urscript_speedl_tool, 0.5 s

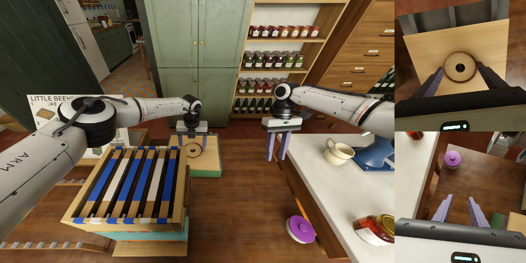R 320 451 318, 4 91 -41, -99 0 -10, 45. L -22 523 417, 0 100 0, 100 0 -3, 97. Base. Camera 649, 0 69 72, 100 0 0

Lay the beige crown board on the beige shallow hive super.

speedl(in_tool([0.103, -0.042, 0.141, 0.01, 0.00, 0.00]), a=5) # right
rq_move(165) # right
speedl(in_tool([-0.001, 0.000, -0.175, 0.00, 0.00, 0.00]), a=5) # left
rq_move(83) # left
set_base([0.000, 0.000, 0.000])
